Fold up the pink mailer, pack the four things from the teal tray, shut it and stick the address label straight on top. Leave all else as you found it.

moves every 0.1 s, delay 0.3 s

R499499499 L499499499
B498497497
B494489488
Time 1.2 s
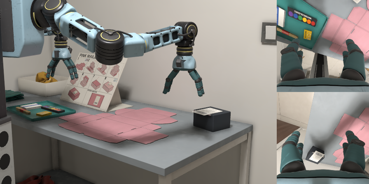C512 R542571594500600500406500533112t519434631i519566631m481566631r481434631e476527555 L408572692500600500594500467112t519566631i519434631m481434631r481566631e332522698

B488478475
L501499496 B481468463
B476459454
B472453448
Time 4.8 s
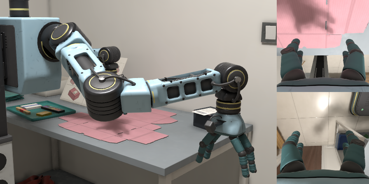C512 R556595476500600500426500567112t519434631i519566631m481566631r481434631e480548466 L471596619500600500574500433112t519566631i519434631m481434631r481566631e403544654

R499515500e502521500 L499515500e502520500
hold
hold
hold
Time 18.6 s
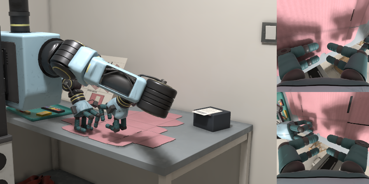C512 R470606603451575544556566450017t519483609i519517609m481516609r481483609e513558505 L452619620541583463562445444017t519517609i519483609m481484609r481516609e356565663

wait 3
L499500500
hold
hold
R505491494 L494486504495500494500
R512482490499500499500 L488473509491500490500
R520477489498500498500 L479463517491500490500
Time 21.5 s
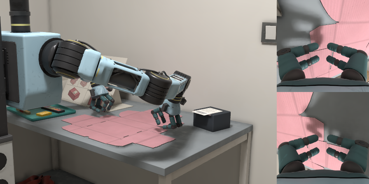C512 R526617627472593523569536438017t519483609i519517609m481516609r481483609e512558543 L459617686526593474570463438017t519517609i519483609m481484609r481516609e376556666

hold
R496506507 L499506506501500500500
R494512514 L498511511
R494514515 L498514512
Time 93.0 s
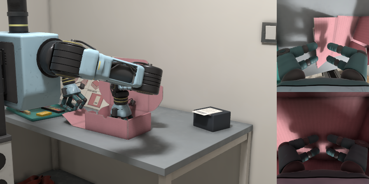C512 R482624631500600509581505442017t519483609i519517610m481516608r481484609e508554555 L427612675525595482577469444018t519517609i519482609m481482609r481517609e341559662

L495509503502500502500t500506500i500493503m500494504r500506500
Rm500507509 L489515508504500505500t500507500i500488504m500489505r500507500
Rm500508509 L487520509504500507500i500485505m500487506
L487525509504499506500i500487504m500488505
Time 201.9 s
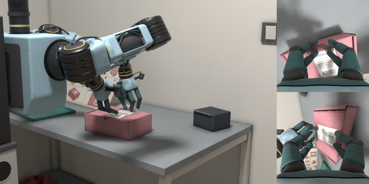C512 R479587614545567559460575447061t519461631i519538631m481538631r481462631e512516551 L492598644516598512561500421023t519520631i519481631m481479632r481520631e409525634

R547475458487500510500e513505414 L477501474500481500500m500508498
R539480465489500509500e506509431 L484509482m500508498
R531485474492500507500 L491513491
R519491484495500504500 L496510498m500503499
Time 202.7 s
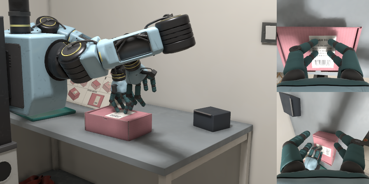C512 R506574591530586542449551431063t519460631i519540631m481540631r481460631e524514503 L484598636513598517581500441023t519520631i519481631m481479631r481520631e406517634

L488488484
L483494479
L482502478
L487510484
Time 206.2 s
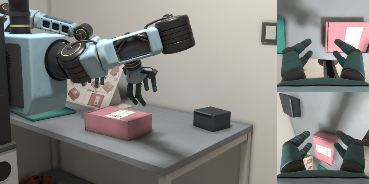C512 R506574591530586541449551431063t519460631i519540631m481540631r481460631e524514502 L450573652513598517581500441057t519537631i519463631m481463631r481537631e368503644

hold
hold
hold
hold
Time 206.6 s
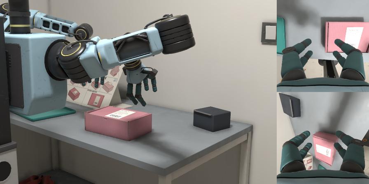C512 R506574591530586541449551431063t519460631i519540631m481540631r481460631e524514502 L450573652513598517581500441057t519537631i519463631m481463631r481537631e368503644

done
